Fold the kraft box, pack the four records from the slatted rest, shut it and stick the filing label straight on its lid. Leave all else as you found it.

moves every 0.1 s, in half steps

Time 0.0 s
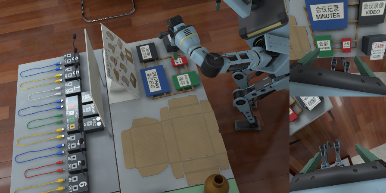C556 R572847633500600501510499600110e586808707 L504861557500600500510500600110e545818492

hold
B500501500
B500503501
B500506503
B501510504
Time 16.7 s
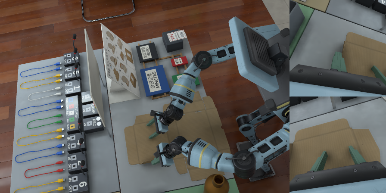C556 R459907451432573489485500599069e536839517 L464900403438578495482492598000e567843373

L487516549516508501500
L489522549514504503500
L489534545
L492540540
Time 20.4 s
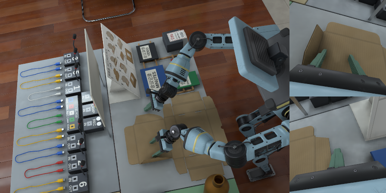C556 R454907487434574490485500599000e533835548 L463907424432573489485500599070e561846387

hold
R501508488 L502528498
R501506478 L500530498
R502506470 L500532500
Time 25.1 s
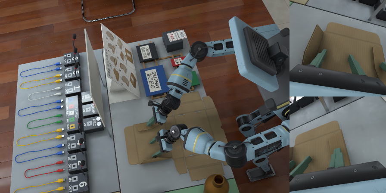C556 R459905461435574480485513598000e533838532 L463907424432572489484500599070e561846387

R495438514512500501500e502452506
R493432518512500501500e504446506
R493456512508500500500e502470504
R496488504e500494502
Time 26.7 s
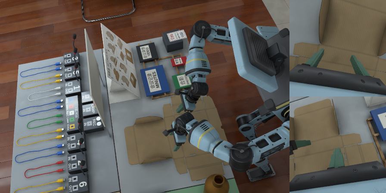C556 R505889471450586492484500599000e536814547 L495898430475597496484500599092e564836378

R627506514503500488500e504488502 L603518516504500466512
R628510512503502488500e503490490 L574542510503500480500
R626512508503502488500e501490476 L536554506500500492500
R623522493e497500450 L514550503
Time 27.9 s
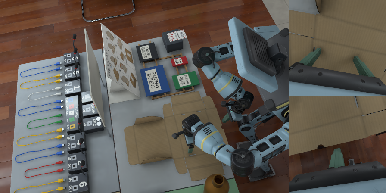C556 R565914465458591494485499599000e537828513 L511909432491600499484500599104e566841375

R492512500
hold
hold
R488512497 L502518500
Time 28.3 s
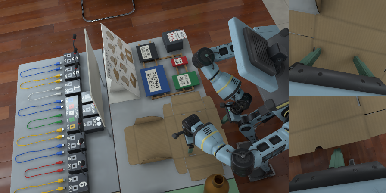C556 R564916465458591494485500599000e537829513 L511909432491600499484500599104e566841375

R476522497 L502522500
R476516497e495502510
R484502497e500494504
R490488497e500486506
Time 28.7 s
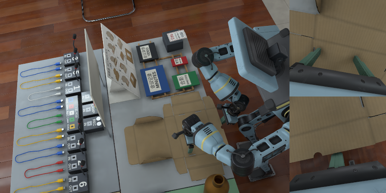C556 R561919464458591494485499599000e537830515 L511909432491600499484500599104e566841375

R494476500e497480512
R496466500e499474510
R494458500498500498500e501470518
R486446497492500492500e495462546
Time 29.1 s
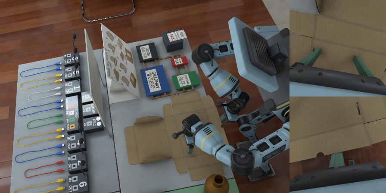C556 R560912464459591494485500599000e537825517 L511909432491600499484500599104e566841375

R474438494487498481500e491460580 L502524500
R458440493480498469500
R446450491474496458500
R438464490473492456500
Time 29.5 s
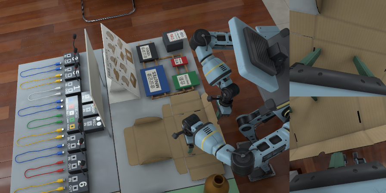C556 R554900463480596480485517597000e534820540 L511908433490600499483500598104e566841375

R436474490470492458500
R436490490476494468500
R440504490483494481500
R450516491492496492500e499522512
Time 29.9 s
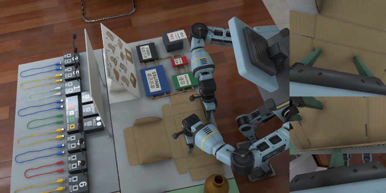C556 R542897461505593464485537592000e535829556 L511909433490600499483500598104e566841375

R460520494498500498500
R472514496
R486502501
R505470524
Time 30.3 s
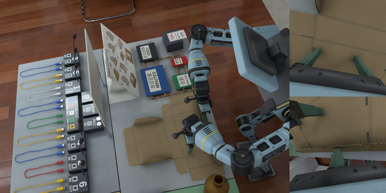C556 R538899461507593463486538592000e534831556 L511909433490600499483500598104e566841375

R523440553502500502500
R535444582504500502500
R538466600506500500500e538470592
R540494607506500500500
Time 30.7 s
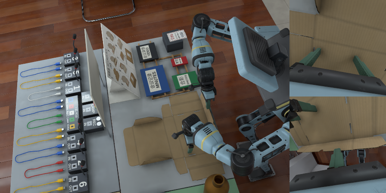C556 R544888477505593465485536592000e540824572 L511909433491600499483500598104e566841375

R538516602
R533526588
R526526568
R514516535
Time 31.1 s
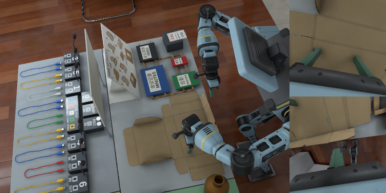C556 R552892496505594466485535593000e551828590 L511909433491600499483500599104e566841375

hold
R498502500
hold
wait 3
R496502500
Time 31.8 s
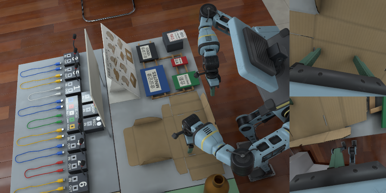C556 R552893497505594466485534593000e551828592 L511909433491600499483500599104e566841375

hold
hold
hold
R494528504e498504496
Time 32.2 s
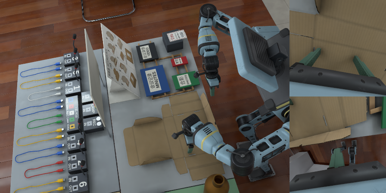C556 R552894497505594466485534593000e551828592 L511909433491600499483500599104e566841375

R488556505500498500500e496520498 Le500510502
R486570507500494500500
R481568509500494500500
R463536512
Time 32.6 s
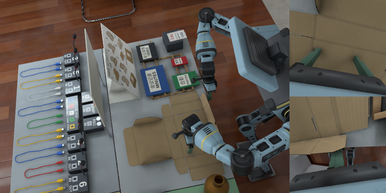C556 R548908499507594467482534592000e550834591 L511909433491600499483500599104e566841375

R445502511
R430478498496500500500
R423470479492500498500e487488481
R429470456492500498500e472486462
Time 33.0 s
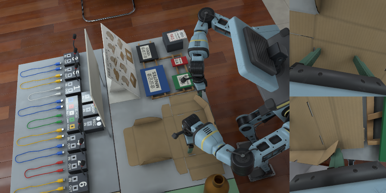C556 R533903497507593463483538591000e550834590 L511909433491600499483500599104e566841375

R442472434492500498500e465492448 Le500504500
R465480424490500497500e465500446
R485490421490500499500e469504448
R508502426490500499500e475504452
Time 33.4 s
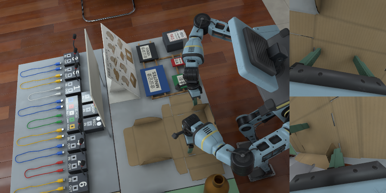C556 R528899481509590457483544588000e542833579 L511909433491600499483500599104e566841375

R522506435492502500500
R535512448494502500500
R543516458
R540516474
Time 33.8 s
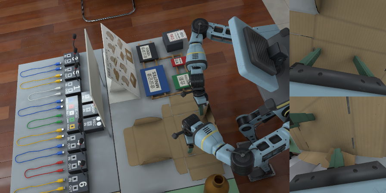C556 R536902470509588454484547587000e538834570 L511909433491600499483500599104e566840375

R533514486
R522510493
R512506497
R504504498
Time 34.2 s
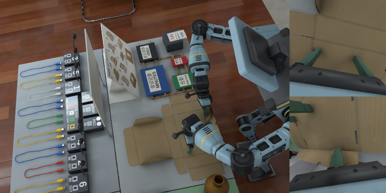C556 R540903469509588454484547587000e538835569 L511909433491600499483500599104e566840375

hold
hold
hold
hold
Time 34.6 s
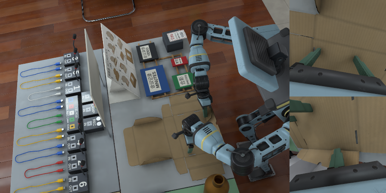C556 R540903469509588454484547587000e538835569 L511909433491600499483500599104e566840375

hold
R486496497
R474484498502500500510 L504520498
R467452514504500500507 L504506498
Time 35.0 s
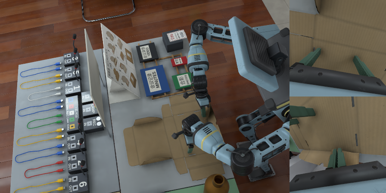C556 R537901469509589455484546587010e538835568 L511909433491600499483500599104e566840375

R464426528508500502524e511450519 L504486496500504498476
R455440507523500509500 L502460492498502502500
R450474473541502515540 L499440482497498510460
R447496451547502517530 L493452447495492524466
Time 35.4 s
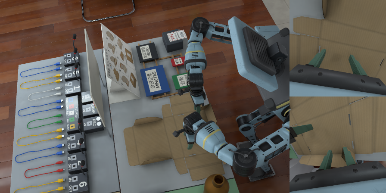C556 R527891468501597474481525595043e537823561 L511900429486599497482500598067e567837373

R449504447545502519539 L487470415490486535460
R457516453535502516500 L484478399487484543471e557480427
R464528462525502510534e500500406 L482478395485482549463e560488430
R472542470514500505500e500516434 L482484393485480549500e562500436
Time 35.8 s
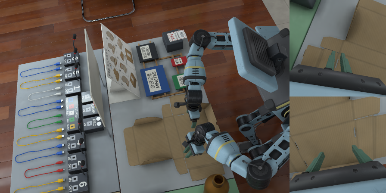C556 R518895459492600498481501598096e535820535 L507895407455588484469502595010e579833358

R477550477504500504516e498530460 L480490393487482547483e559508445
R485558485500500502500e495534476 L478516396490488535500
R491556491 L477544410495492520500
R496542496 L484560441498496508500
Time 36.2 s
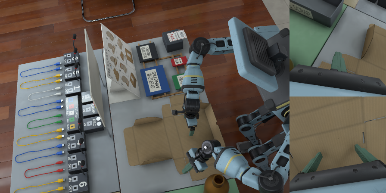C556 R515907456492600499481500598104e534827528 L503900386439575474461500592000e590837348

R500526500 L494560474
R500516500 L498540494
R500516500 L500520500
L498512500
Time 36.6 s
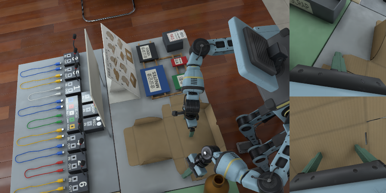C556 R515908456491600498481501598104e534829528 L503908384439575474461500592000e590842348

R500516502 L498512500
hold
L498508500500500500500
hold
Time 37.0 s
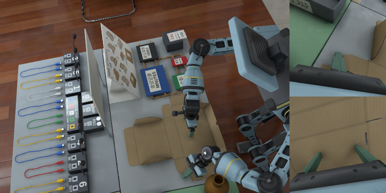C556 R515908456491600498481501598104e534829528 L503908384438574474461500592000e590843348

hold
R500518500 L496506506500502498500
R500520500 L493506512500504498500
R500522500 L493506520
L493506524
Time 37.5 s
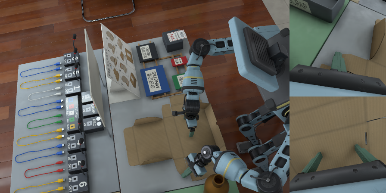C556 R515908456491600498481501598104e534829528 L502908386438574474462501593000e589843349

L493506518502502500500
hold
hold
L495504512e496490502
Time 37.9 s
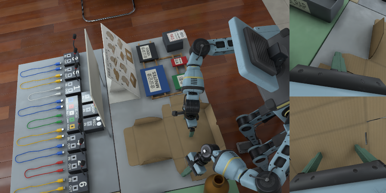C556 R515908456491600498481501598104e534829528 L502908387438574473462501592000e588843349

L495498514e496488502
L495484514
L495468518
L495458522
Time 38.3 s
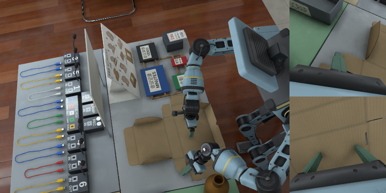C556 R515908456492600498482501598104e534829528 L502903387438574473462501592000e588841350

L494460530
L494464534
L494474530
L500504498
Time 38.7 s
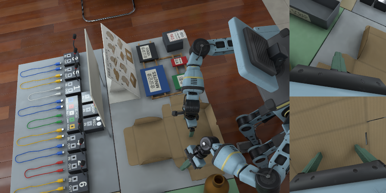C556 R515908456491600498482501598104e534829528 L501896391438574474462501592000e587837351

L506532464e527510480
L506556460e523518483
L501560478e508524494
L498542504
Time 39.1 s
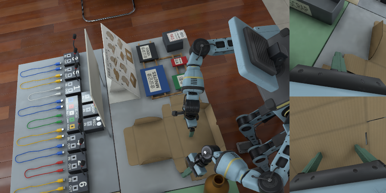C556 R515908456491600498482501598104e534829528 L502907385438574475463500593000e590841348

L495510522
L495484522
L495468520
L494456530
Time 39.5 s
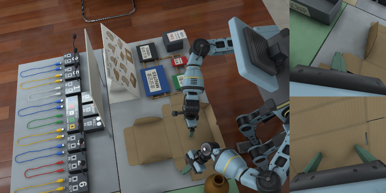C556 R515908456491600498482501598104e534829528 L502902388438574475462500593000e588841349

L492452538502504498500e485472511
L489456549502514498500e485472511
L487462557500526500500e487478511
L486476563500528500500e485486513
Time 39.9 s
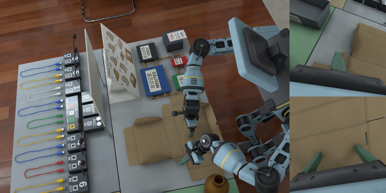C556 R515908456491600498482501598104e534829528 L500892399435574483474500597000e586835351

L484492567500526500500e479494519
L484510565e470504526
L486528563e460512538
L489552553500500498500
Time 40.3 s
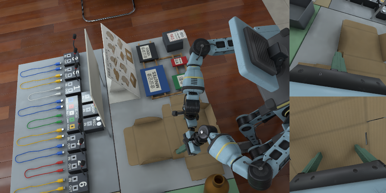C556 R515908456491600498482501598104e534829528 L497893413433573489483500599000e579835357

L491574542
L488564529
L495556522
L497538510
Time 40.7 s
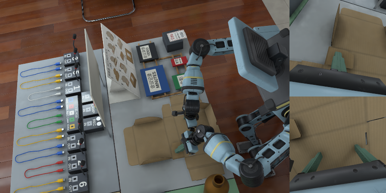C556 R514908456491600498482501598104e534829528 L496906419434574488483500599000e574843364

L498518502
L500516500
hold
hold
L498484494e502480496
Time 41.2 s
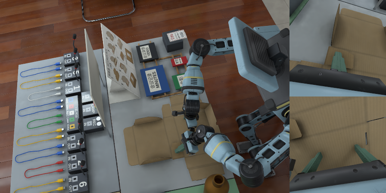C556 R514908456491600498482501598104e534829528 L496906419433573488483500598000e574844364

L499456488500502492510
L497438482504500472509e504470494
L501446480509500450510e496488506
L503458482512500437500e480486525
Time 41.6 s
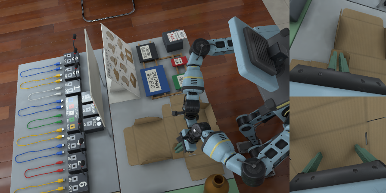C556 R514908456491600498482501598104e534829528 L496895416449585491483500599008e574838363

L503468484512500431520
L503472488512502435500
L503476488509502442500
L503488486509500450506
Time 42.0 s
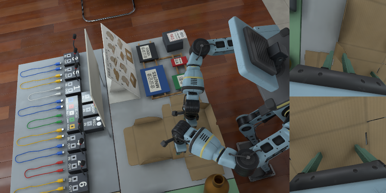C556 R514908456491600498482501598104e534829528 L497889413494600499484500599028e567835374

L503516480506500462500
L503546478503500476500
L501556486
L498550496500500496500
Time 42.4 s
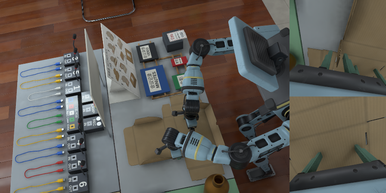C556 R514908456491600498482501598104e534829528 L498895409513599502484500599034e563840381

L498530498
L498510500500500500497
L496502500500498502497
hold
